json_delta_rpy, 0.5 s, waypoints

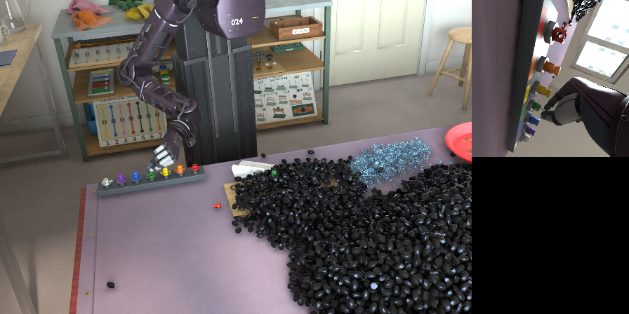R 260 -409 55, -13 -90 -43, 99 -14 0, 0, tips 13 31 105, 14 45 106, 5 37 60, -8 33 53, -18 33 48. Base. Camera 1402 -781 733, -76 42 -49, 52 85 -7

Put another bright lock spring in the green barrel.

{"arm": {"position": {"x": -0.8, "y": 0.1, "z": -6.0}, "rotation": {"roll": 0.0, "pitch": 0.0, "yaw": 0.1}, "thumb": {"thumb_x": 0.0, "thumb_y": 2.0, "thumb_z": -0.5}, "index": {"index_x": 0.5, "index_y": -2.5, "index_z": -0.5}, "middle": {"middle_x": 0.0, "middle_y": 0.0, "middle_z": -0.1}, "ring": {"ring_x": 0.0, "ring_y": 0.6, "ring_z": -0.6}, "little": {"little_x": 0.2, "little_y": 0.0, "little_z": -0.1}}, "base": {"forward": 0.2, "left": 0.0, "turn_left": 0.0}}
